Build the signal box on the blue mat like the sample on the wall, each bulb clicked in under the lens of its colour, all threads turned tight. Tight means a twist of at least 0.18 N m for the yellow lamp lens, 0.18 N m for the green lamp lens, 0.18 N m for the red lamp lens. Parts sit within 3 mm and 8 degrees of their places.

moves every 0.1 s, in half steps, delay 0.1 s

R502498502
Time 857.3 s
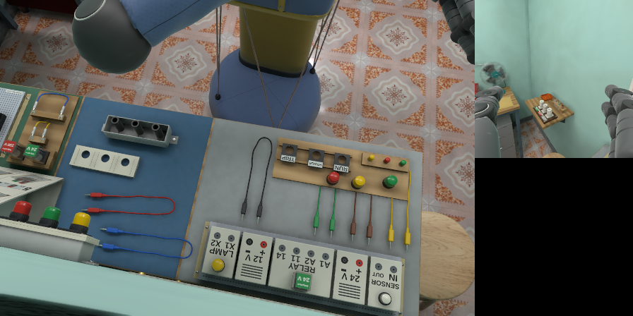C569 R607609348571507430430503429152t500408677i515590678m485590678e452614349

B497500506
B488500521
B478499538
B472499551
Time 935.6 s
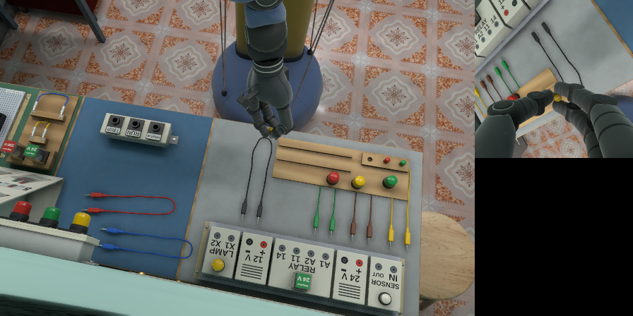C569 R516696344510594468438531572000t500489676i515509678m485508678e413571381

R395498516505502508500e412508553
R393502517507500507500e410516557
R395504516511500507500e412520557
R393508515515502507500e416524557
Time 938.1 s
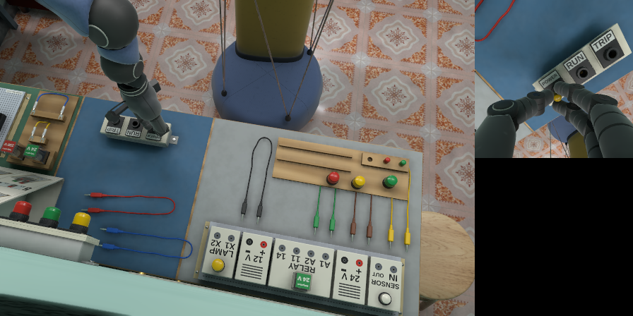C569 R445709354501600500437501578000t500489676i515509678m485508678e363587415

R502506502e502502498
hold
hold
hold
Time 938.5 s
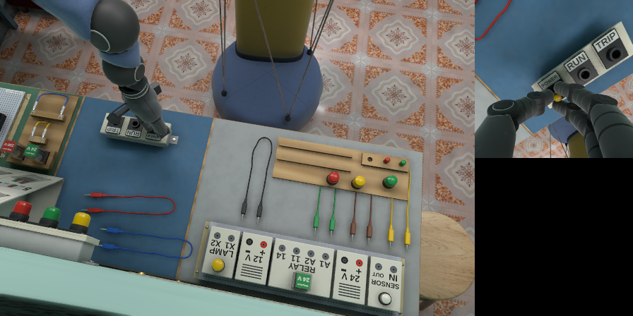C569 R445711354501600500437501578000t500489676i515509678m485508678e364587415

Rt500501500i500499499m500499500
Rt500497500i500503500m500503500
Rt500493500i500507500m500508500
Rt500492500i500508500m500509500
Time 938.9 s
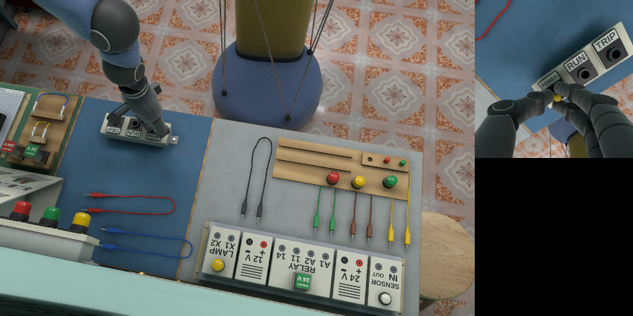C569 R445711354501600500437501578000t500488676i515511678m485509678e364587415

Ri500507500m500509501
Ri500505500m500507501
Ri500502500m500502500
hold
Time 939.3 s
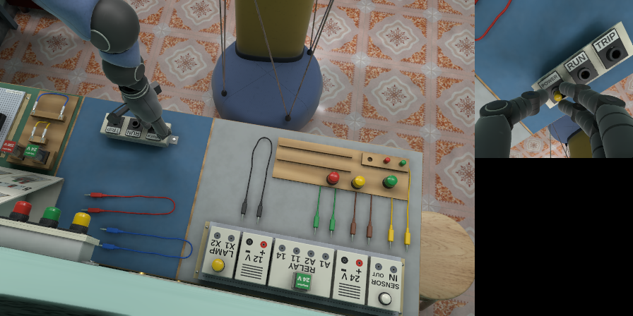C569 R445711354501600500437501578015t500481677i515518678m485519678e364587415

Ri500499500
Rm500499500
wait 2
R500486504
R495474510
R489472519
R486480525
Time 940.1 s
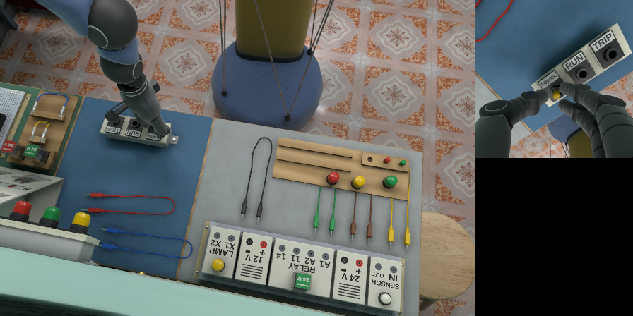C569 R444709354501600499437501578015t500480677i515518678m485518678e363586417

R488492521
R491500515
R497508508
R502512504
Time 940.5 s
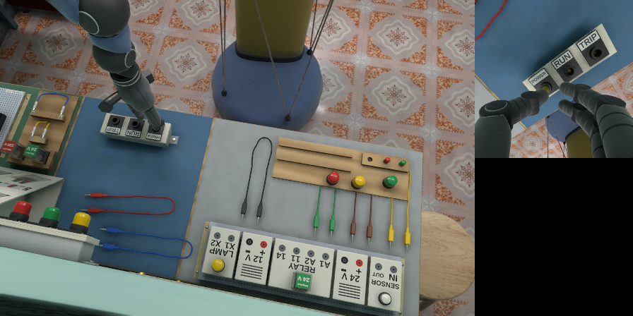C569 R441707358501600499437501578015t500480677i515518678m485518678e360587421

R502514502
R500518502
hold
R498512506502502502500t500500501
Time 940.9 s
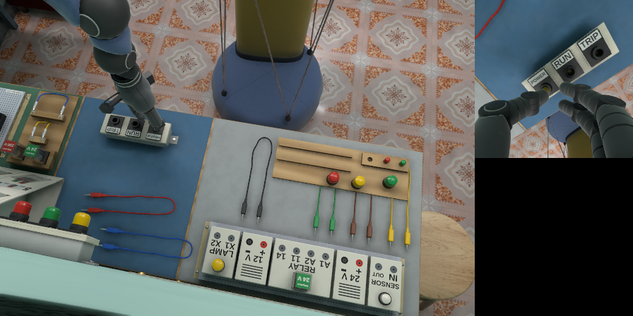C569 R442708358501600499437502577015t500481676i515518678m485518678e359588421

R498512506
Rt500500502
hold
R498514504
hold
R498516506
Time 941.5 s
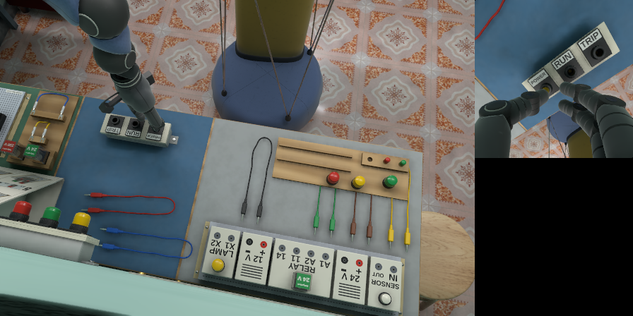C569 R442708358502600498437502578014t500481676i515518678m485518678e359589421

Rt500499502
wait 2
R502496506
R510476505500500502500t500497502i500502500m500501500e510482499
R540466501494500502500t500497501
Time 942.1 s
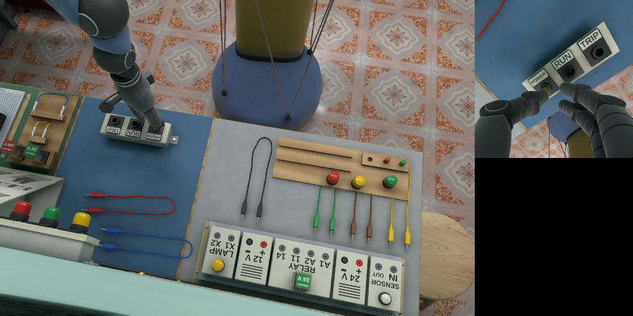C569 R442708358502600499438502578015t500480677i515518678m485518678e359588422

R576462496486500501500t500499499
R600472494480500500500e537476461
R610480493478498498500e545474454
R610482493478498498500e550474448
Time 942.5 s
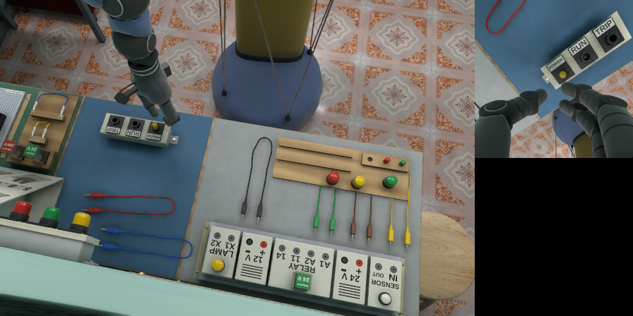C569 R455702357501599490438509578018t500479677i515520678m485519678e365582416

R610484493480500496500e558478443
R612488491482500495500e565482437
R614492491484498495500e575484434
R612496491488498495500e581486433
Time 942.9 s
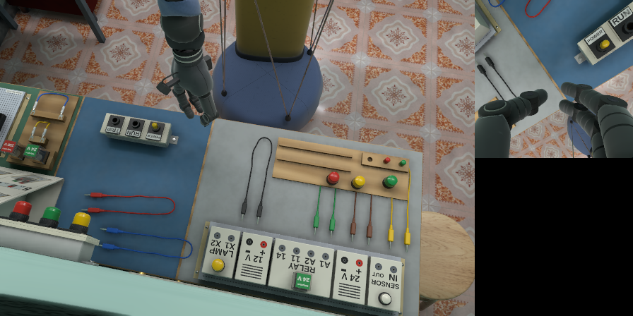C569 R478699355503597475437521575018t500479677i515520678m485519678e380575403

R612500491492500495500e583492433
R611506489495500492500e583498437
R611508489
R610508491500498494500
